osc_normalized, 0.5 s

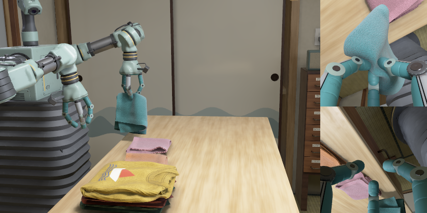R 327 -256 970, 14 15 -98, -51 86 5, 34, tips 0 -25 147, 22 13 147, -22 13 147. L 429 46 1015, 0 1 -100, -1 -100 -1, 8, tips 0 15 144, 9 -6 143, -9 -5 142. Base. Camera 860 -1496 1290, -19 96 -20, 98 19 -3

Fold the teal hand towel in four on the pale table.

[0.019, 0.027, 0.003, -0.005, 0.004, 0.000, 0.51, 0.000, 0.000, 0.000, 0.000, 0.000, 0.000, 0.000, 0.000, 0.000, 0.019, 0.023, -0.009, -0.003, 0.005, 0.000, 1.00, 0.000, 0.000, 0.000, 0.000, 0.000, 0.000, 0.000, 0.000, 0.000, -0.020, -0.026, 0.001]
